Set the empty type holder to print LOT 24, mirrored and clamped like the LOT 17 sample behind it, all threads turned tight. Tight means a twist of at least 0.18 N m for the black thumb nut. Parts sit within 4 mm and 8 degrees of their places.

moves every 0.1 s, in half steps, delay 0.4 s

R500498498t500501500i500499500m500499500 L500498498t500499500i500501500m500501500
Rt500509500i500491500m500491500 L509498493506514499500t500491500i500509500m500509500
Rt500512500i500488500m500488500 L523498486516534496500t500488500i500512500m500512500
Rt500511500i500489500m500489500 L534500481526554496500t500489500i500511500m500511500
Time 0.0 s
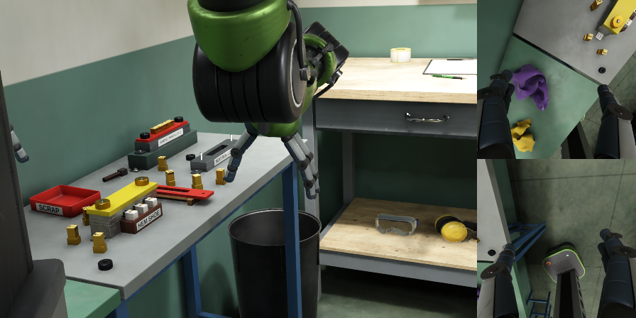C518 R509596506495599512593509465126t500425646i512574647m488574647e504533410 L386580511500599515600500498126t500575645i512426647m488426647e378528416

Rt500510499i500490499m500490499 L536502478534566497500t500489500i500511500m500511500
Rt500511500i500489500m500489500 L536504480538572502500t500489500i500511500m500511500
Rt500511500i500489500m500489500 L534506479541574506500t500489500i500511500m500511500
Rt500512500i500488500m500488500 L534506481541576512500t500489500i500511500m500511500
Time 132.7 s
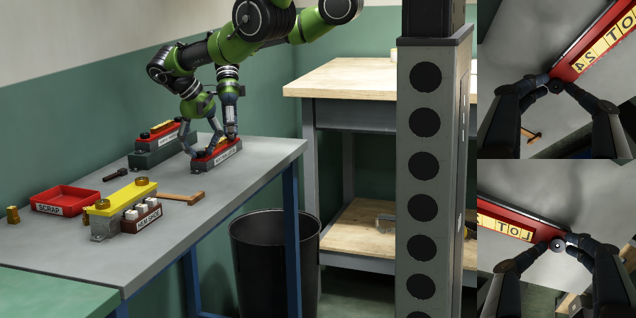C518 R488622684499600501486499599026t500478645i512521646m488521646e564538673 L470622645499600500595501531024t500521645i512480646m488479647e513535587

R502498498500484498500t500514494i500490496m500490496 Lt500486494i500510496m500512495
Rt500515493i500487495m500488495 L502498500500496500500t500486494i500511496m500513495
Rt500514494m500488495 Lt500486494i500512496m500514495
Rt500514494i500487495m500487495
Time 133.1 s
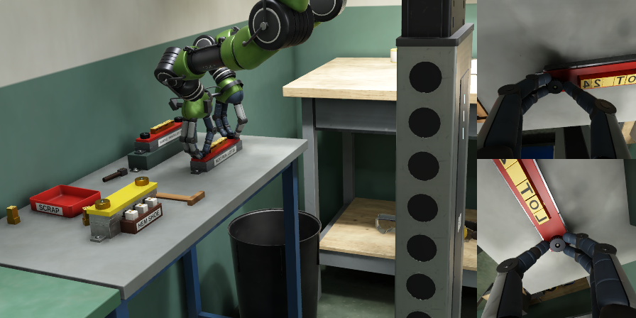C518 R488622684500600500429500570020t500481645i512518647m488517647e555536674 L469622645500600500559500581019t500519645i512483647m488482647e521538578

Ri500487496
hold
L504496500
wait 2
R500498500500544500500 L504496498500542500500
R500498498500588502500 L506496497500584502500
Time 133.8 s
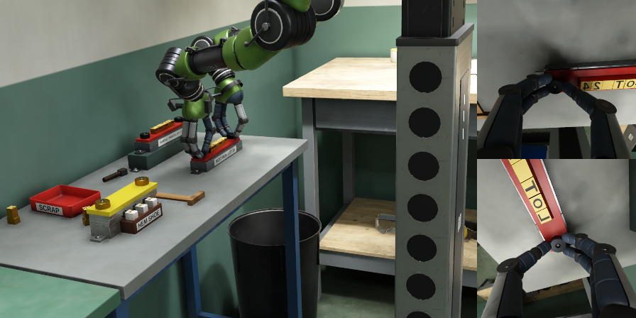C518 R488622684501600500426500567016t500483644i512517646m488516646e553535674 L469622645500600500556500583016t500517644i512485646m488483646e522539577

R500498498500622500500 L506496497500616500500
R500498498500632500500 L506496497500626500500t500489496i500510496m500511496
R498498500500636500500 L504496496500628498500
R500498500500638500500 L504496496498630498500
R500498500500638502500 L502496496498630498500t500488496i500511496m500512496
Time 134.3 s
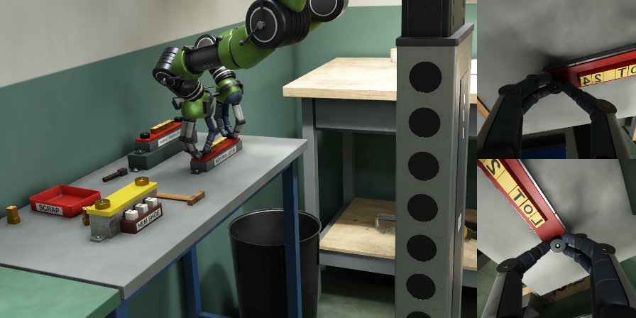C518 R488622684500600501449500586016t500483644i512516646m488516646e556536674 L470622645499600500577501564016t500517644i512485646m488483646e520538579

R500498500500638502500 L502496496498630498500
R500498500500636502500 L502496496498630498500t500491497i500508497m500509497
R500498500500634502500 L502496496498628500500
R500498500500626502500 L500496496498620500500t500490496
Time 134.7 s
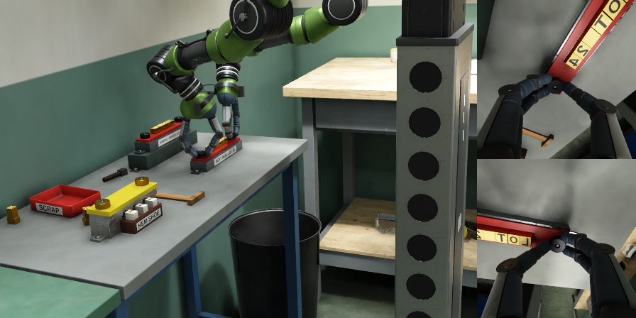C518 R488622684501600501526499597016t500483644i512516646m488516646e567539672 L470622645499600500600501494016t500517644i512485646m488483646e512534589

R500498500502616502500 L500496496500610500500t500490497
R500498500502578502500t500508498i500494498m500493498 L500496496498574500500t500495498i500504498m500505498
R500498498502510502500t500501500i500499500m500499500 L500496498500510500500t500499500i500501500m500501500
R502498498500448502500t500499500i500501500m500501500 L502496498500450500500t500501500i500499500m500499500
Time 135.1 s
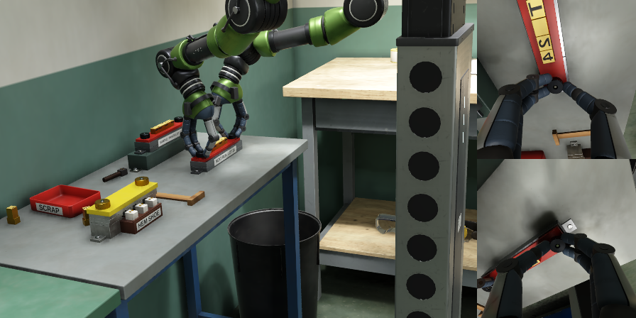C518 R488622685502600500587499549016t500483644i512516646m488516646e579540667 L470622645499600500568501427016t500517645i512485646m488483646e509532596

R500498498500404502500t500498500i500502500m500503500 L502496500500408500500t500503500i500498500m500498500
R500498496498380502500t500498499i500502499 L502496500500386500500t500503500i500497500m500498500
R500498496498368502500i500502500 L502498500500376500500
R502496496498364502500 L504498500500372498500i500498500m500498500
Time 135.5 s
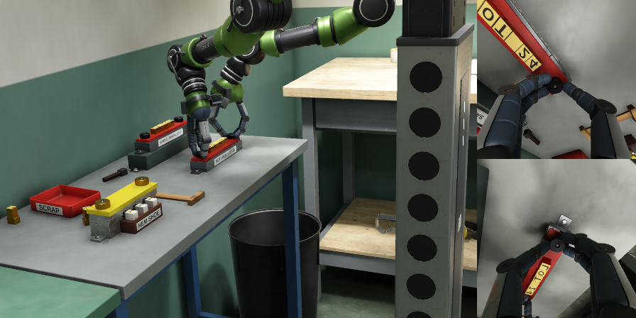C518 R488622685501600500599499517018t500482645i512517646m488517646e584540666 L470622644500600500541500409018t500518645i512483646m488482647e511532597

R502496496498362500500t500500501i500502501m500502500 L504498500500370498500t500501500i500498500
R504496496498362500500t500499501i500502500 L502498500502370498500i500498500
R504498498498364498500i500502500m500502500 L502498500502370500500t500501500
R504498500498364498500t500501500i500498500m500498500 L502498500502370500500t500499501i500502500m500503500
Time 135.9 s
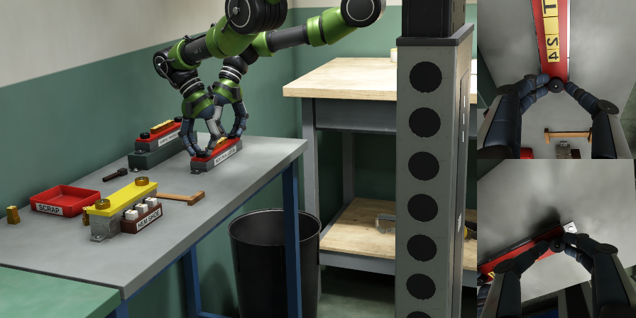C518 R488622685501600501566499575023t500479644i512519646m488519646e578540668 L470622645499600500588501452024t500521645i512481647m488480647e509532595

R504498500500364498500t500504500i500496500m500496500 L502498500502370500500t500496501i500505500m500506500
R504496500500366498500 L502498500502374500500t500496500
R504496498498400498500t500501500i500496500m500496500 L502498500502404498500t500499499i500501500m500502499
R502496498498442498500t500502499i500498499m500498499 Lt500495497i500503498m500505497
